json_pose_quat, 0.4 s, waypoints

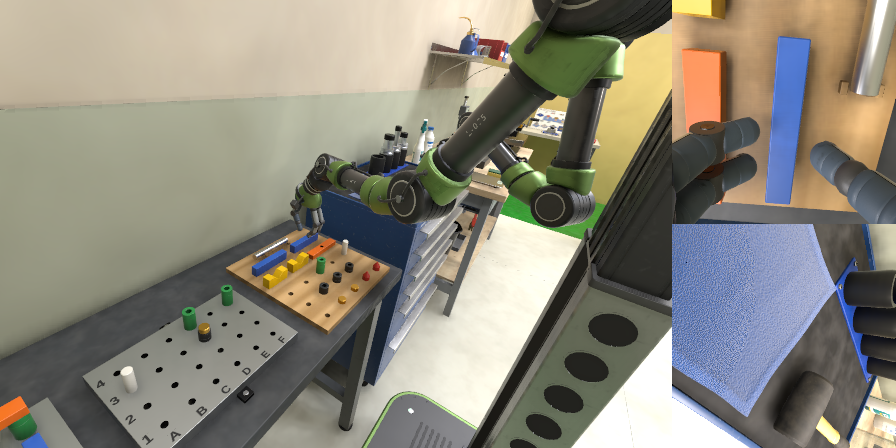R 382 -396 1094, 65 -37 -67, 58 -34 74, 126, tips 0 -75 146, 12 74 147, -12 74 147. L 623 2 927, 0 0 -100, 100 0 0, 29, tips 0 24 146, 12 -22 147, -12 -23 146. Base. Camera 80 728 1439, 45 -76 -47, -82 -56 11
{"right": {"position": [0.382, -0.396, 1.094], "rotation": [0.351, 0.791, 0.457, 0.206], "gripper": 0.126, "thumb": [0.000, -0.075, 0.146], "index": [0.012, 0.074, 0.147], "middle": [-0.012, 0.074, 0.147]}, "left": {"position": [0.623, 0.002, 0.927], "rotation": [0.000, -0.706, -0.708, 0.001], "gripper": 0.029, "thumb": [0.000, 0.024, 0.146], "index": [0.012, -0.022, 0.147], "middle": [-0.012, -0.023, 0.146]}, "base": [0.000, 0.000, 0.000]}

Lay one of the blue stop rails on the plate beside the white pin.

{"left": {"position": [0.623, 0.004, 0.891], "index": [0.012, -0.023, 0.147]}}
